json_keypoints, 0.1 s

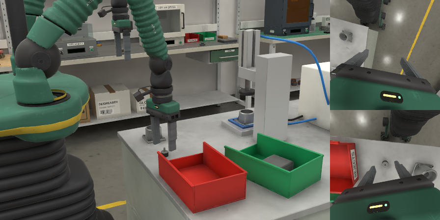R 408 -156 885, 1 0 -100, -31 95 0, 66. L 419 277 1110, 0 0 -100, 0 100 0, 110. Base. Camera 3 -1142 1341, 37 88 -31, 92 -40 -4
{"right": {"points": [407.1, -156.1, 1005.0, 421.1, -196.3, 884.9, 394.7, -114.9, 885.0]}, "left": {"points": [419.0, 277.3, 1230.1, 418.8, 342.2, 1110.1, 418.8, 212.2, 1110.2]}, "base": [0.0, 0.0, 0.000]}

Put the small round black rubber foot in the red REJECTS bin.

{"right": {"points": [406.9, -156.7, 981.6, 420.4, -197.1, 861.6, 394.0, -115.8, 861.6]}, "left": {"points": [420.6, 277.7, 1229.4, 420.4, 342.6, 1109.3, 420.4, 212.6, 1109.5]}, "base": [-0.1, -0.1, 0.000]}
